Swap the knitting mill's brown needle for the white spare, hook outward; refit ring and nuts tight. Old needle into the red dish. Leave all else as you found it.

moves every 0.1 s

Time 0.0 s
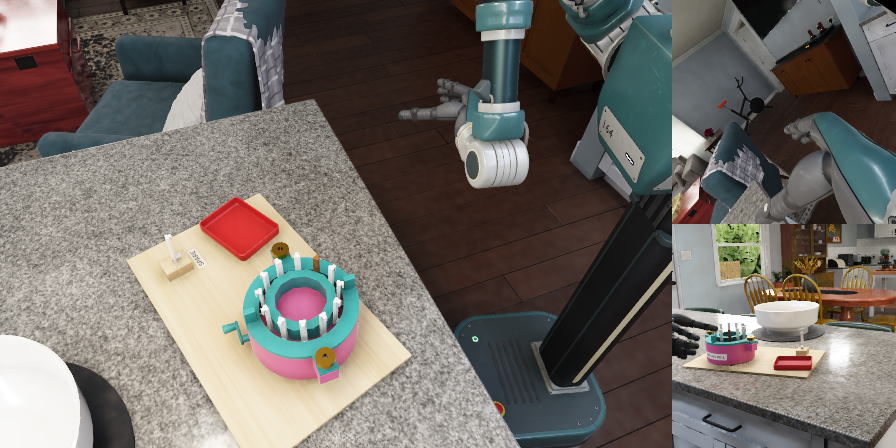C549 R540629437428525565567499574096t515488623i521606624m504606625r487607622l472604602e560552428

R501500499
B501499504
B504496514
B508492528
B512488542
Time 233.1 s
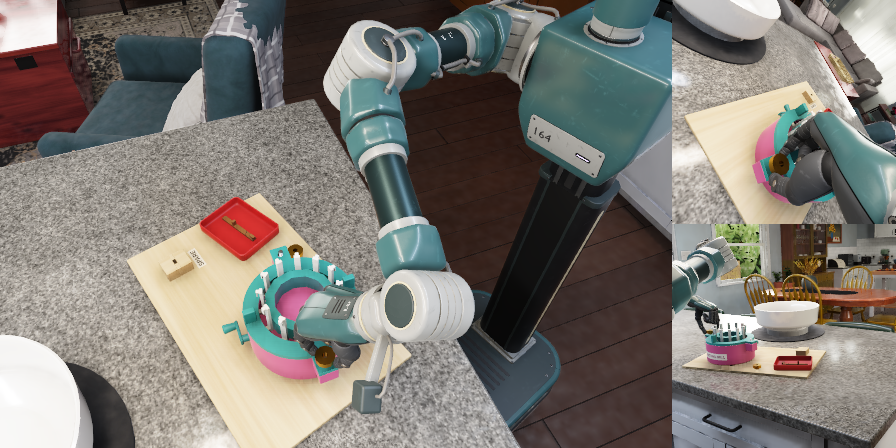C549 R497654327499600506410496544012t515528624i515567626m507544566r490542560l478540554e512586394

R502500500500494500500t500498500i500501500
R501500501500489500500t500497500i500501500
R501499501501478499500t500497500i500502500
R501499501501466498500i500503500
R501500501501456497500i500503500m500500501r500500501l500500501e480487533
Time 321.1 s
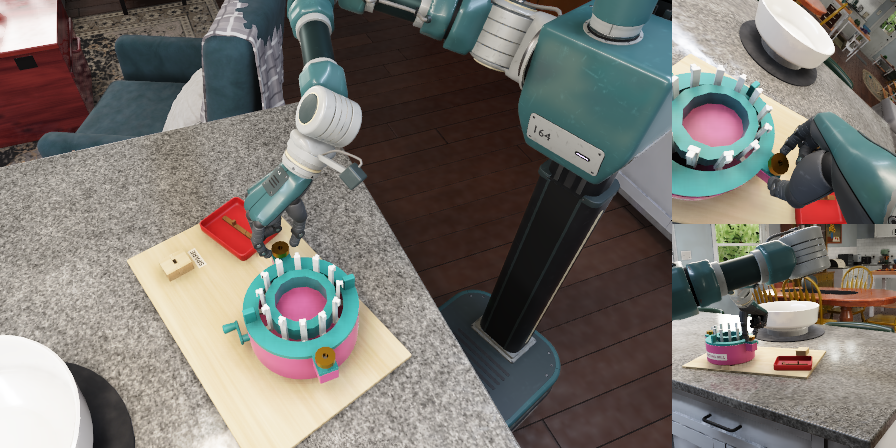C549 R478653374503600496417500445018t515523624i515570625m507544568r490541559l478541554e494586472

R501500499498456503500m500500502e507507527
R501500499498465502500m500500502r500500504l500500503
R500498499498474501500m500500502l500500502
R501499500499486501500r500500502
Rm499500502r500500501
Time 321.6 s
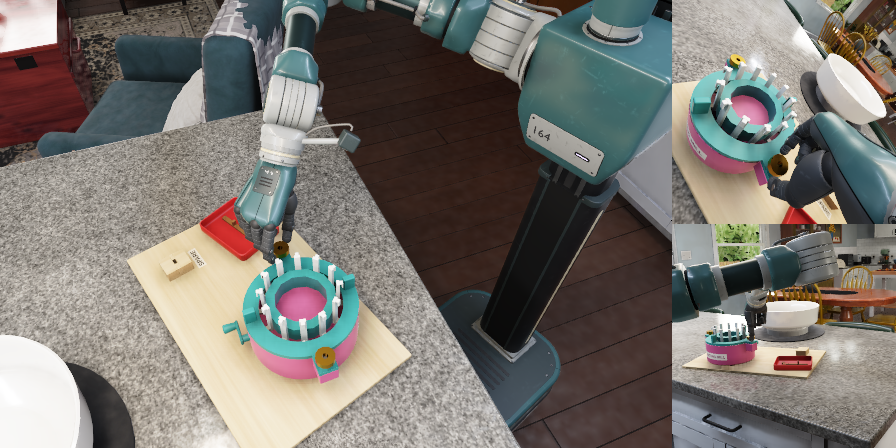C549 R477653374503600495458496409019t515523624i515571625m507544572r490540565l478540558e496588479

R502500500m499500502l501500501
R502500500500500500500m500500502
Rl500499501
Rt500503500i500497500m500500501
Rt500505500i500495500
R502500500501501500500t500501500i500499500
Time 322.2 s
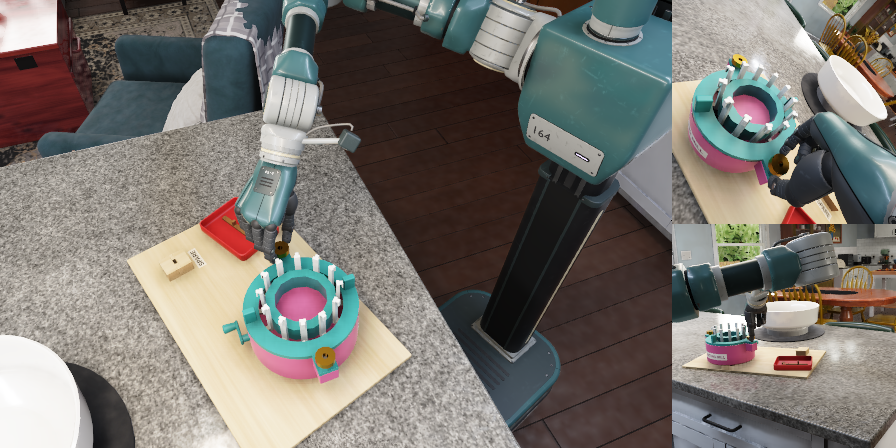C549 R478653374503600495459496409015t515526624i515568626m506543574r490540566l478539560e496588480

R502500500501504500500t500505499i500495499m500500499r500500499l501500499
R502499500500508499500t501510498i501490498m500500497r500500497l501500497
R502499500500520499500t501514496i502485496e498505497
R502499500501533498500m500500497r500500497l501500497
R502499500501544498500t502512497i502486496m500500497r500500497l501501497
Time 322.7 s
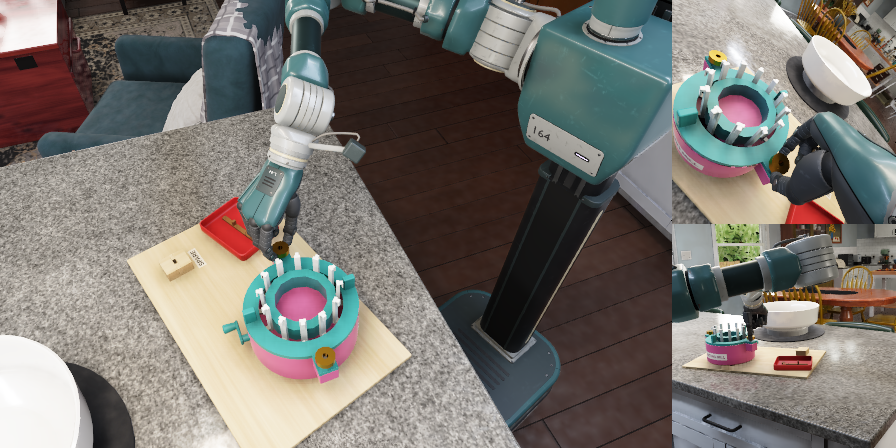C549 R478654374503600495436498424010t515530623i516566625m506543571r490540563l479539557e495589477

R502499499501549497500m500500497r500500497
R502499499501553497500m500500497r500500497l500500498
R502499499502554497500m500500497r500500497l500500498
R502499499502555497500t502511497i501488497m500500497l500500498e496489446
R502499500502553497500t502510497i501490497m500500497r500501498l500501498e500487448
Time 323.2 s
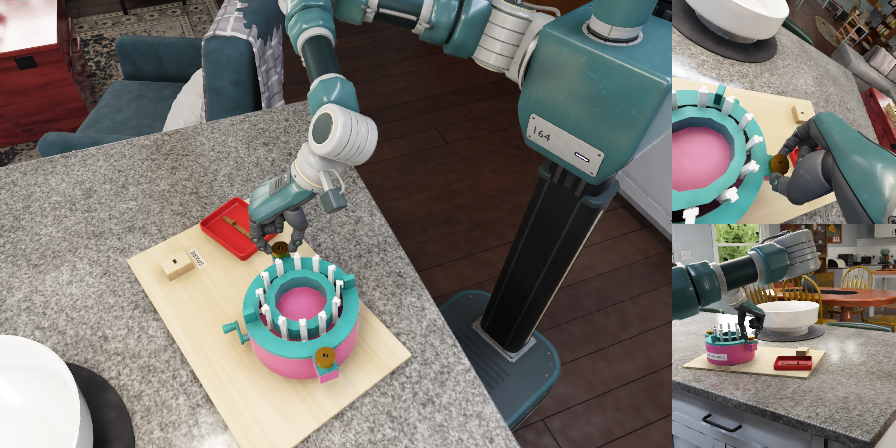C549 R478653374503600495400503505010t514529624i516565625m506543566r491540558l479540553e491585456

R503499500501543497500t502509498i501491498m500501498
R502499500501531498500t502508498i501493498m500501498l500501499
R502499500501517499500m500501499r499501499l500501499
Rt502508498
Rt502510498i501492498r499502499
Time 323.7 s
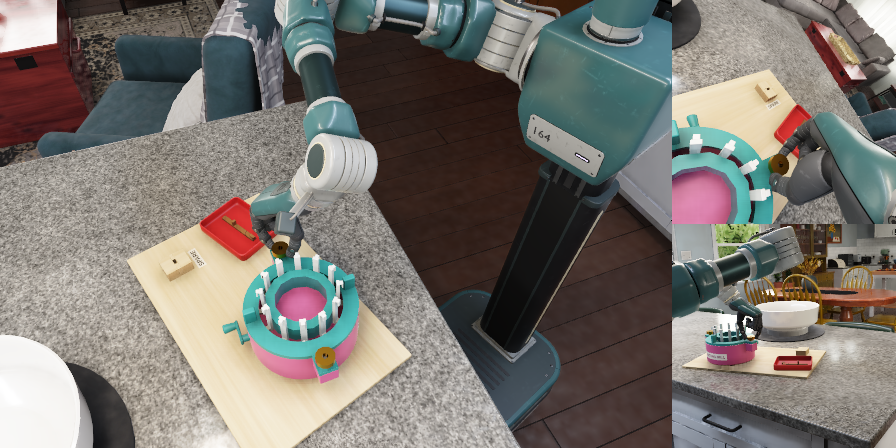C549 R478653374502600495414504551011t515528624i516565625m506545563r490541556l478541551e492583444

Rt502511497i501490497
Rt502510498i501492498
R502499500500499499500t500503499i500497499r500499500
R502499500500498500500t500499500i500501500
R502499500499494500500t500498500i500501500
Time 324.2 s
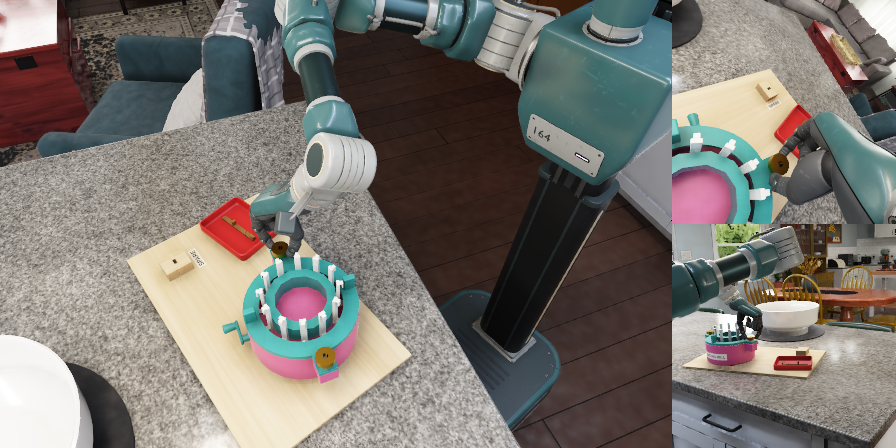C549 R478653374503600495413505549013t515528624i516566625m506545563r490542556l478541551e492583444

R502500500499490500500t500498500i500502500
R501500500500479501500t500497500i500502500
R501500500500468502500i500502500
R501499500499457503500t500497500m500500501r500500501l500500501e501501540
R501499501498451503500m500500502r500500502
